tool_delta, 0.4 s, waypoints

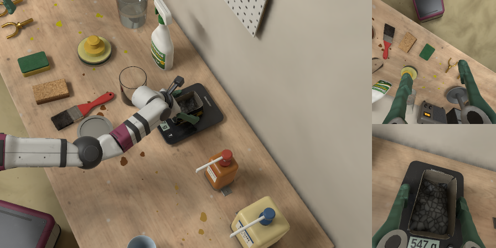R 88 1243 747, 60 72 34, 49 0 -87, 100. L -488 987 917, 0 100 0, -97 0 26, 100. Camera 1293, 6 87 48, 100 -7 0

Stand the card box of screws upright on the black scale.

R506500456499500499500 L500500500
